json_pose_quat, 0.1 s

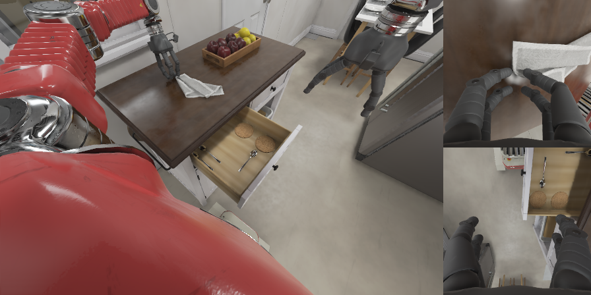R 544 1 1061, 0 0 -100, 0 100 0, 126, tips 18 -74 147, 18 74 147, -18 74 147, -18 -74 147. L 463 620 931, -11 -35 -93, -6 -93 36, 18, tips 18 17 147, 18 -17 147, -18 -15 147, -18 15 147. Camera 92 43 1322, 42 33 -84, 62 -79 0
{"right": {"position": [0.544, 0.001, 1.061], "rotation": [0.001, 0.000, -1.000, 0.000], "gripper": 0.126, "thumb": [0.018, -0.074, 0.147], "index": [0.018, 0.074, 0.147], "middle": [-0.018, 0.074, 0.147], "ring": [-0.018, -0.074, 0.147]}, "left": {"position": [0.463, 0.620, 0.931], "rotation": [0.179, 0.982, -0.039, -0.047], "gripper": 0.018, "thumb": [0.018, 0.017, 0.147], "index": [0.018, -0.017, 0.147], "middle": [-0.018, -0.015, 0.147], "ring": [-0.018, 0.015, 0.147]}}

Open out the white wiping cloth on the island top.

{"left": {"position": [0.463, 0.620, 0.935], "rotation": [0.173, 0.983, -0.039, -0.047], "gripper": 0.016, "thumb": [0.018, 0.016, 0.146], "index": [0.018, -0.016, 0.146], "middle": [-0.018, -0.016, 0.147], "ring": [-0.018, 0.016, 0.147]}}
